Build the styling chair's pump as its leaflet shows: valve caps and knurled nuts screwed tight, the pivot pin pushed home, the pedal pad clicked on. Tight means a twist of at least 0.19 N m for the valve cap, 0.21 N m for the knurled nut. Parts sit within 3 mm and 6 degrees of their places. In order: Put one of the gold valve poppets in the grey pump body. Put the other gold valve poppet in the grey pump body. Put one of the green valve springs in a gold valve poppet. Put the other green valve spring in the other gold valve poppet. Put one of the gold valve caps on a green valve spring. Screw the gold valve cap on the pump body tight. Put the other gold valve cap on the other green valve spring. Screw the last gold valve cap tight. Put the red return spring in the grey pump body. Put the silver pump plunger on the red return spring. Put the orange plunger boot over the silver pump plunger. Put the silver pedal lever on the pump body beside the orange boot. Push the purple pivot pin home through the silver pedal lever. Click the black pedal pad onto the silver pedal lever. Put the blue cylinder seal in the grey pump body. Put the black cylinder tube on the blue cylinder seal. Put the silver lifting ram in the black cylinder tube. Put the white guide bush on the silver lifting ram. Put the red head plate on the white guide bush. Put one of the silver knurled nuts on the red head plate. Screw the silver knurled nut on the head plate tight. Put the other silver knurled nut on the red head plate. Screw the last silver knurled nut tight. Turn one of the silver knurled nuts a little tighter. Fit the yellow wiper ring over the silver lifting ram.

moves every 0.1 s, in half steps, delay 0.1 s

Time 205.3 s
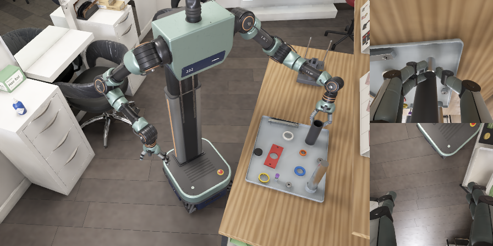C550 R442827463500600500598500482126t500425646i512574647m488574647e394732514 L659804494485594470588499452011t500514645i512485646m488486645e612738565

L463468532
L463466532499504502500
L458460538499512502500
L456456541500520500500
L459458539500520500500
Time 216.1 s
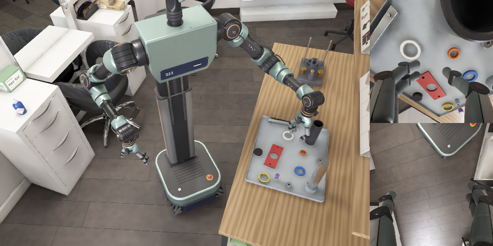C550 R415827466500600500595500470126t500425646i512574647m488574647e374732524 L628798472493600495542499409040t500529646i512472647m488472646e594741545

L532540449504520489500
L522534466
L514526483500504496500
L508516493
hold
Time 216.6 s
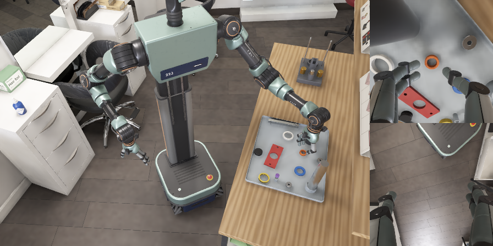C550 R415827466500600500595500470126t500425646i512574647m488574647e374732524 L636808460499600500528500404040t500529646i512472647m488472646e589743524

hold
hold
L500514504501498498500
L498530503
L497534501
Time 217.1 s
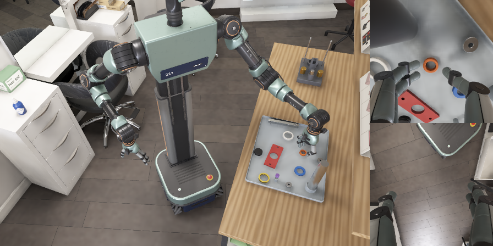C550 R415827466500600500595500470126t500425646i512574647m488574647e374732524 L636811460500600500529500404040t500529646i512472647m488472646e588743523

L499530502t500496500i500504500m500504500
L499516502t500489500i500511500m500511500
L499506502t500496499i500503499m500502499
L499502502t500492498i500506499m500505499
Lt500489497i500508498m500508498
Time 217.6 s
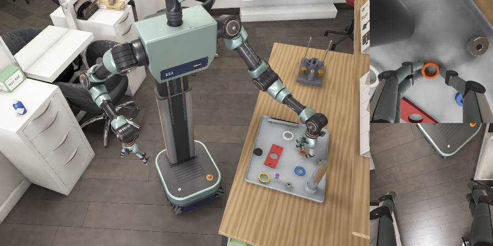C550 R415827466500600500595500470126t500425646i512574647m488574647e374732524 L636816460500600500529500404028t500523645i512478646m488477646e587743521

Lt500489497
Lt500491497i500508498
L499498502t500491497i500509498m500509498
L499480502
L499456502
L499428502498498499500
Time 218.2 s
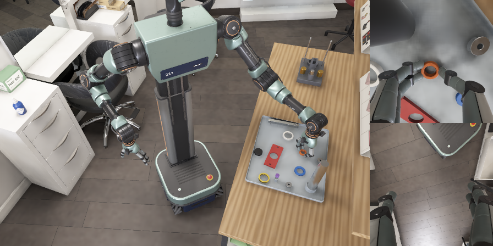C550 R415827466500600500595500469126t500425646i512574647m488574647e374732524 L636815460500600501529501404025t500521645i512479646m488478646e587744521

L498410503
L499396502500498500500
L501392503502496501500
L506392506
L510402515500496500500
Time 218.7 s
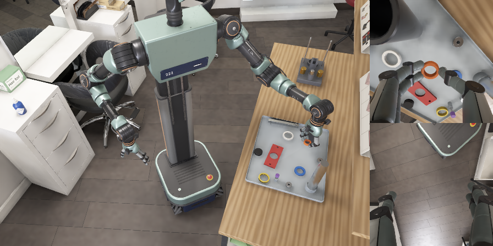C550 R415827466500600500595500470126t500425646i512574647m488574647e374732524 L636791460501600500531500405025t500521645i512479646m488479646e593741526

L522424533
L536446550499496502500
L537472551
L532488541
L517496523
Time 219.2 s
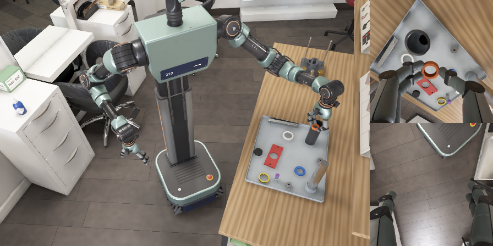C550 R415827466500600500595500470126t500425646i512574647m488574647e374732524 L643773469501600500534499406025t500521645i512479646m488479646e602732535

hold
hold
hold
L499498502 B500500501
B498504509
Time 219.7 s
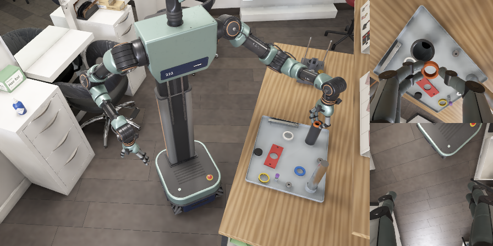C550 R415827466500600500595500470126t500425646i512574647m488574647e374732524 L645773471500600500534500406025t500521645i512479646m488479646e604731538

B493512523
B488521539
B484528553
B481532562
B478535569
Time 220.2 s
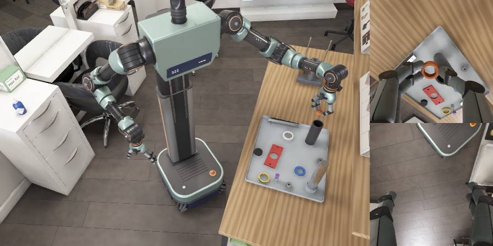C550 R428827467500600500598500480126t500425646i512574647m488574647e381732520 L656773496501600500544500410025t500521645i512479646m488479646e608730558

B479535569
B480533566
B482529559
B486523547
B490517535
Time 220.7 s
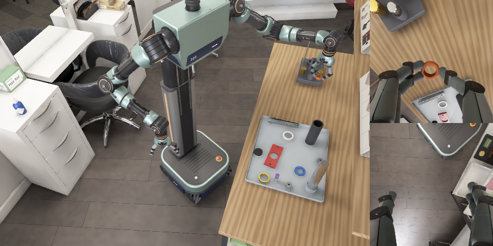C550 R458827475500600500600500504126t500425646i512574647m488574647e399732514 L672774560500600500565500424025t500521645i512479646m488479646e610731607

B495509518
hold
L497496494503500499500
hold
hold
